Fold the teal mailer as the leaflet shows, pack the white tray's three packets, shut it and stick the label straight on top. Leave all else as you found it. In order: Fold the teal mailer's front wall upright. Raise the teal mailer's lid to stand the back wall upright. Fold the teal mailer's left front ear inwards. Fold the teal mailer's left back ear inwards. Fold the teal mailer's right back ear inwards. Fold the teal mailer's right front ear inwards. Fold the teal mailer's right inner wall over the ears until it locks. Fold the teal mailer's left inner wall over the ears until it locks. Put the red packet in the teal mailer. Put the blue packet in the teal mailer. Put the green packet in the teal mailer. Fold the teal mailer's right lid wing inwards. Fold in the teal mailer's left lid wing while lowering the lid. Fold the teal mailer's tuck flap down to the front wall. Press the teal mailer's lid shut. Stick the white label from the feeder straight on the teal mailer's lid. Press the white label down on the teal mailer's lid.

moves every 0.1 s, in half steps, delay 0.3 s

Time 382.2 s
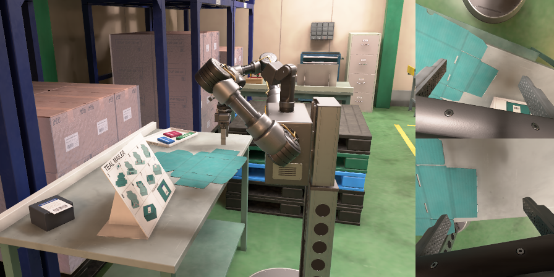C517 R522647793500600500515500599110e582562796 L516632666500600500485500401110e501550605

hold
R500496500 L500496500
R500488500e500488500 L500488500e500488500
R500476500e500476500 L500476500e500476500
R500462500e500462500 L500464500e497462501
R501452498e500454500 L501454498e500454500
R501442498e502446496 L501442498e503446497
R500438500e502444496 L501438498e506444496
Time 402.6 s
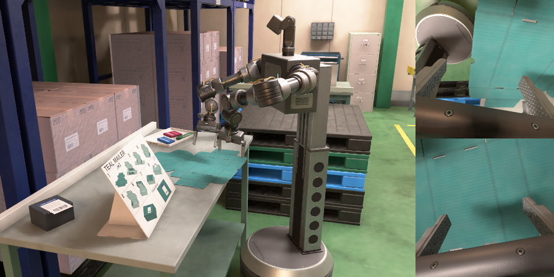C517 R492662737481587454408500539110e496604830 L524660690500594533409487540110e557572621

hold
hold
hold
R494514482497500501460 L500506504503500499500
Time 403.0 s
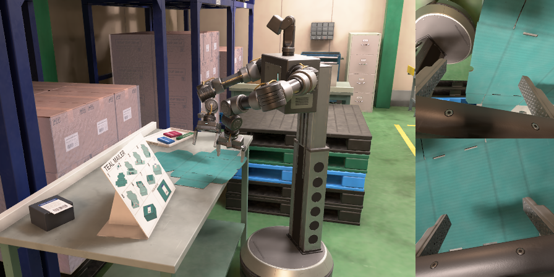C517 R492662737481586454408500539110e496604830 L524662689499594533409486538110e558573620

R487530464494500504460 L499512508506500500500
R480550444490500504460 L499522513508502501500
R474558431487500505460 L497526514508502501500
R471564423485500505460 L498530514509502499500
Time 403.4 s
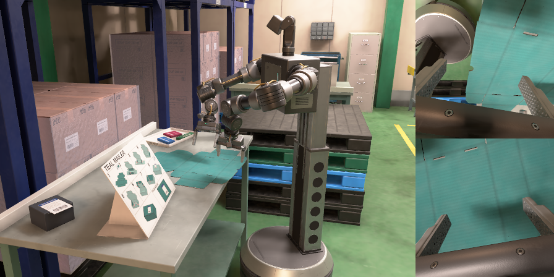C517 R491664735480586452408500539105e497606829 L524663690500594535408486538110e558574621

R472564426486500507464 L498528516511502500500
R479556446489500506500 L499528517511502500500
R489546469 L498528516510502502500
R496534490e509514495 L499528517511502500500e500520504
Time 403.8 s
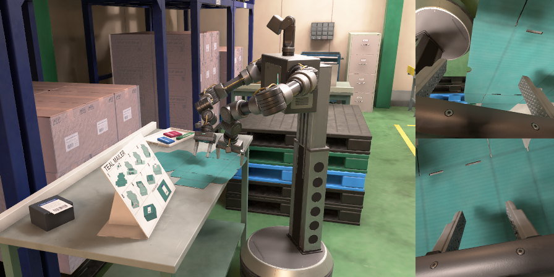C517 R486676721478581446408500538047e501616822 L523668692500592540409483538110e559579621

R502528496 L499526517511500500500
R507516499 L498524514509500499500
R512510496 L498520510506500500500
R514510497
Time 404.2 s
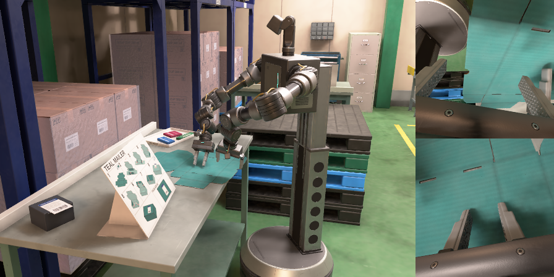C517 R485683717476579443408500538040e504620820 L523674696500588547409480538110e559583621

L499504502
hold
L500500500
hold
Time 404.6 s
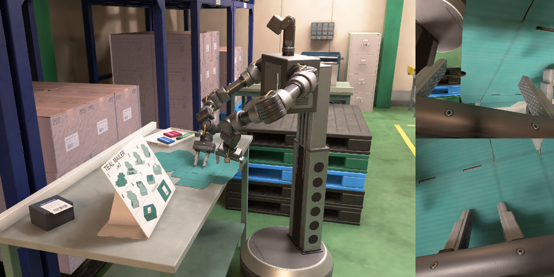C517 R486683717476578443408500539039e504620820 L523676697500587549410479537110e559586622

L496512500503500503500
L489532506504500510500
L487550512508500518500
L486556518509500521500
L485546515507500516500
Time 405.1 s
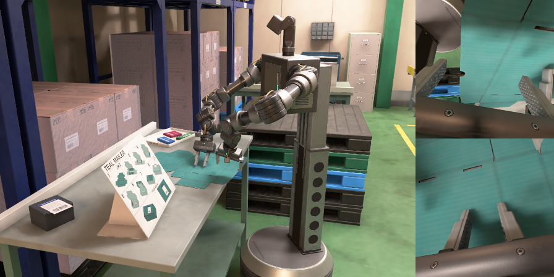C517 R486683717476578443408500539040e504621820 L522678697498587550410477537110e559588622

L481524514
R503510499 L484496508501500503500
L488476502
L491456496500500496500
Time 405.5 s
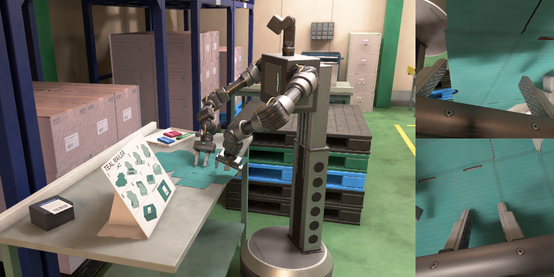C517 R486683717476578443408500539040e504620820 L519686700490584553413466536110e561595623

L487442495497500492500
L477432499496500490500e472446506
L467430508496500490500e462444515
L459446511498502484460
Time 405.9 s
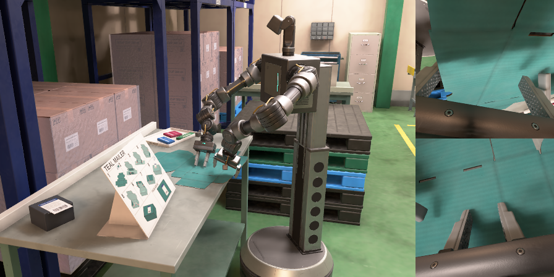C517 R486683717476578443408500539039e504620820 L518681700491584553413468536110e560591623

L461474510504504474460
L460496514509504467460
L450506521514504467460
L446510526513502473460
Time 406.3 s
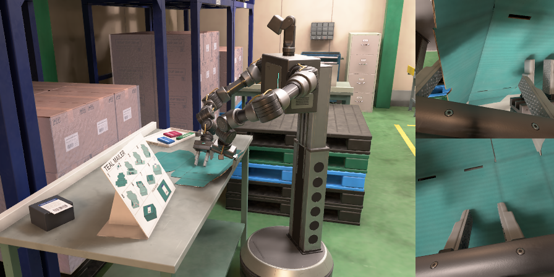C517 R486682716476578442408500539039e504621820 L513671702499586551411476538107e552584627

L452518523515502480469
L465516518512500487500
L478510511509500495500
L509498495507500505485
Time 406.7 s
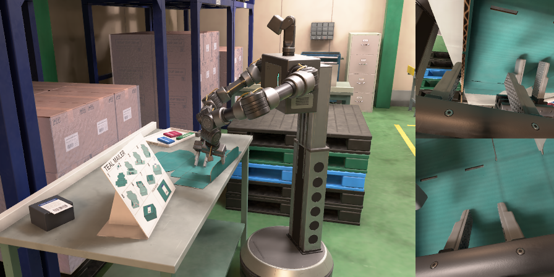C517 R486683717476578443408500539039e504621820 L505672705518579559408492538042e541586638

L548482477508500518500
L574486461512500529500
L578512456513500536500
R503486499503500499525 L558528463513500531474
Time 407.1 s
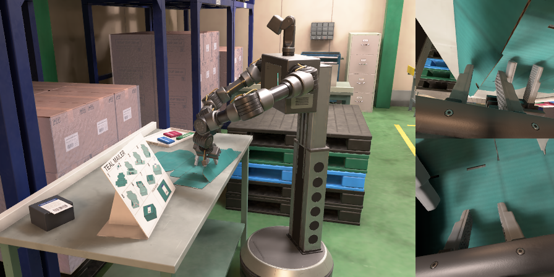C517 R486683717476578443408500539039e504621820 L504673706519576562408491539026e543587636

R502444501 L529522482
R498422499500500500500 L507506494504500506500
R497444503 L502502501
R501482503
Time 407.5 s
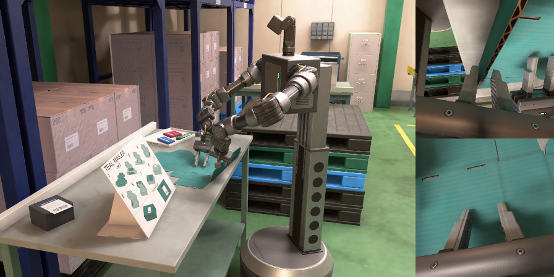C517 R487682717476579443408500539042e504619820 L516675699504574568412470537005e561591622

hold
hold
hold
hold
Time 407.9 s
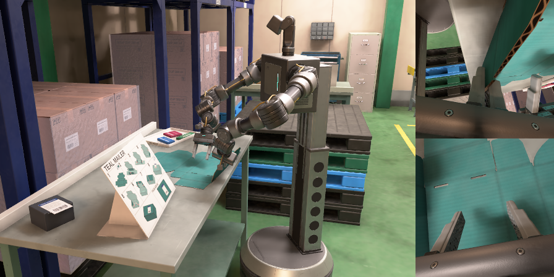C517 R487672717476579443408500539064e502616820 L517674699502573568413468537003e561591621

R507484516495504491500
R514468534492508484500e492488540 L500500500501500498500
R514448555487512473500 L497488497507500492500
R507440568484516465500 L497472497514500486500
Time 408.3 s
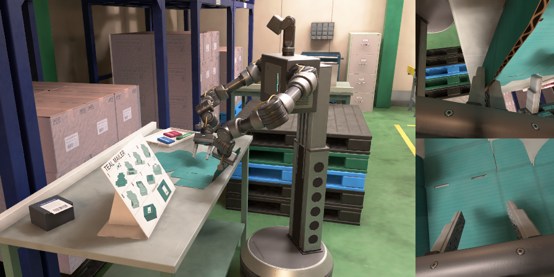C517 R487672717477579443408501539064e502616820 L517674699502573568413468537003e561591621

R483438577481518462500 L500454504520496482500
R460440583481518462500 L512448518523490481500
R443440587481518462500 L527454535521482485500e537504478
R438438587481518462500 L539466546517476490500
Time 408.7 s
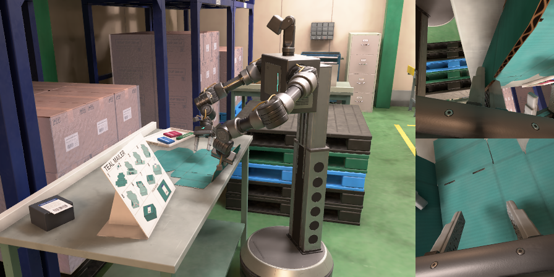C517 R488661729486577437415523547064e500613834 L516670698507568573411471534003e561590621

R437440585481518462500 L547474554514472493500
R437440585481518462500 L548478556513472495500
R435440586481518462500 L548478556515472495500
R437440586483518463500 L546480556515474495500
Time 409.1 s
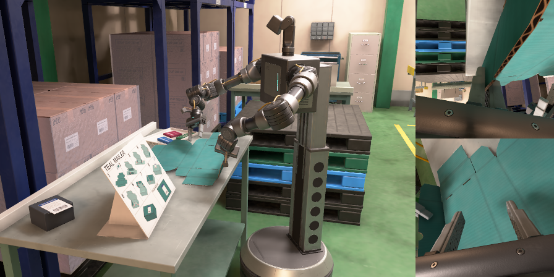C517 R477650745497571429429548551064e501608851 L522663706500559581405475518003e569592617

R434440587481518462500 L548480556513474495500
R437442586481518462500 L546480556513474495500
R446458584480518464500 L541482547512476496500
R457478584482518465500e512484535 L532486537510482496500
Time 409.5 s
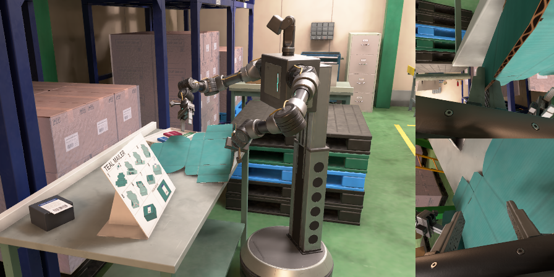C517 R463638763505560420453572551064e502602861 L532659718485553584403478496003e578597614

R474508580483518463500e518500535 L520490521
R484530576483518463500
R493558553481518462500 L501500503503500499500
R496574531480518464500
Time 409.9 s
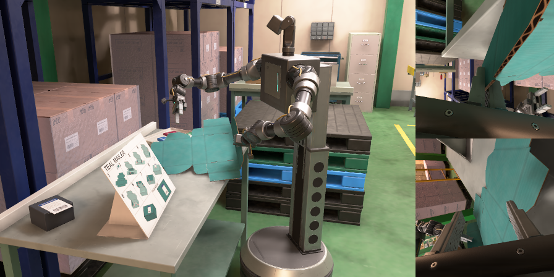C517 R456634776508550414474584547064e505599868 L537657724477549584403480485003e583601614

R500580506483514467500
R500572494488512476500
R501544492493508486500
R502520496
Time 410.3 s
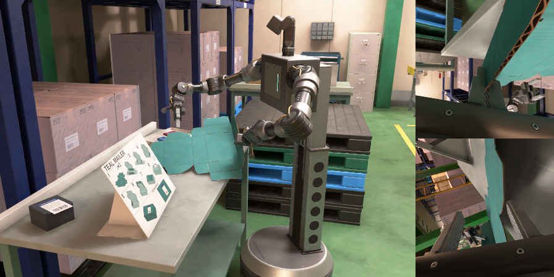C517 R455647784509536407503593537064e508607869 L537657724477549584403481485003e583601614

hold
hold
hold
R501506481500500500472
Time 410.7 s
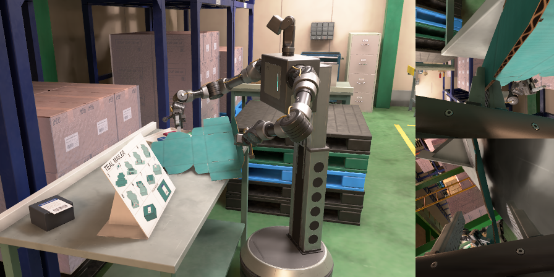C517 R455651783508534406507594534064e509611866 L537657724477549584403481485003e583601614

R503512462
R505522441
R505524431
R508528423
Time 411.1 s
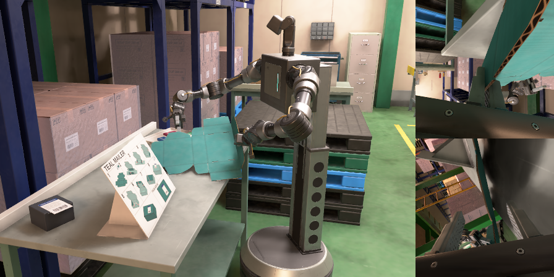C517 R455653780508534406507594534064e509612865 L537657724477549584403481485003e583601614

R506528422
R506526433
R504520448
R504512469
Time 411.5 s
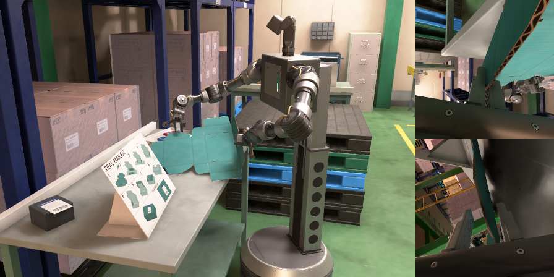C517 R457658765508534406507594534036e508616856 L537657724477549584403481485003e583601614

R501504487
hold
R499498502502500501464
hold
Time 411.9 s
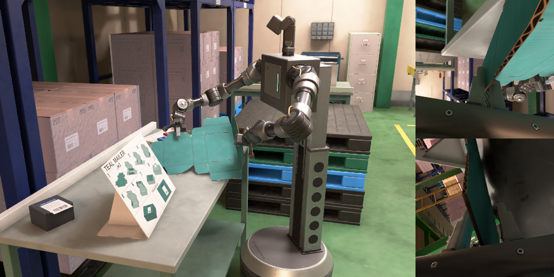C517 R457660759508534406507594534036e507619851 L537657724477549584403481485003e583601614

hold
R500500500
hold
hold
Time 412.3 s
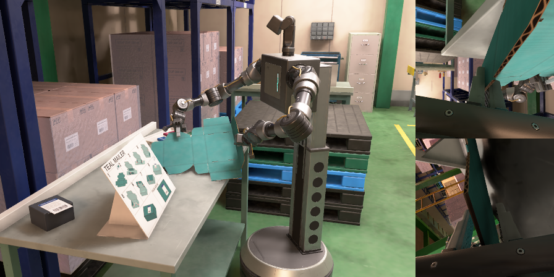C517 R457660760508535406507593535020e507618851 L537657724477549584403481485003e583601614

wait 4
R500498500499500502500 L500500500501500498500
R500490496495494513500 L497504503499502491500
R499480493491490527500 L493510506497506481500
R502472490489486539500 L493514508493504484500e458490513
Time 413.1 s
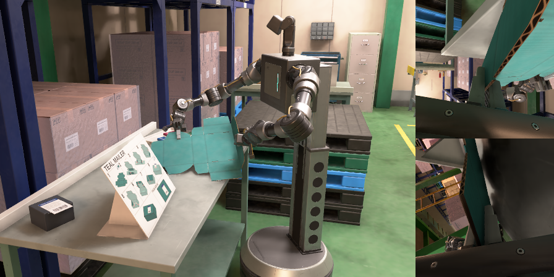C517 R457660760508534406506594535003e507618851 L537657724478549584403481485003e583601614

R506472492488486540500 L496514509492502493500e469494511
R511472494488486540500 L499514508491500501500e481500510
R516472493488488540500 L501512507491500501500
R519474495488488540500 L500514506490498503500
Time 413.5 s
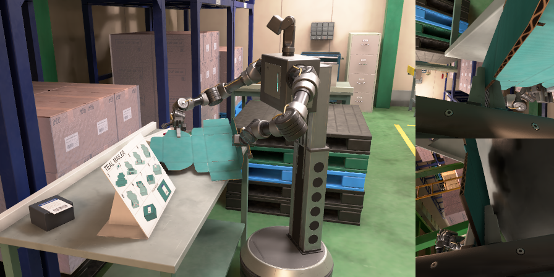C517 R457656758508530405485595529003e507618852 L536659725484553583401489488003e577600616

R523474496488488540500 L499516508490498503500
R526476500487488542500 L496516509492498503500
R532480502488488540500 L496514509492498503500
R535480504487488542500 L496512509491498505500
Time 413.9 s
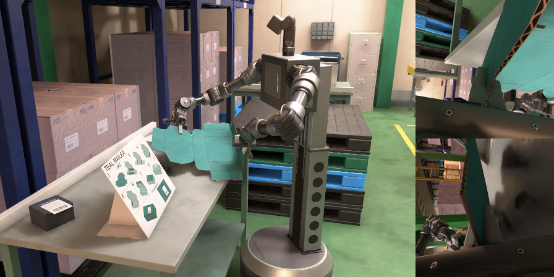C517 R460651757507524403459589519003e509618856 L537662726484559579401487489003e574601618

R540482503488488540500e519504534 L495512507491498505500
R543486505490490541500e522504537 L493512506493498506500
R548490504490490541500 L493512508493496506500
R552494506490490541500 L493512508493496506500
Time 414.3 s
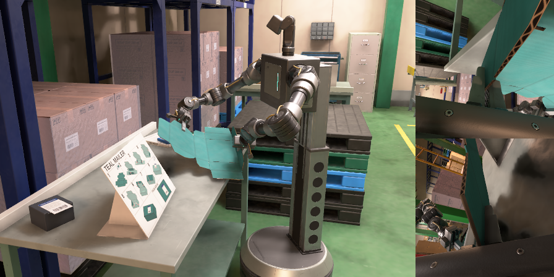C517 R464646758507518402436576510003e513620862 L538665728484563576401486491003e571602620

R553496509490490541500 L493512508493496508500
R555500509490492541500 L493512508493496506500
R556502512488492540500 L494512508491496505500
R556506512488492540500 L495512507491498505500
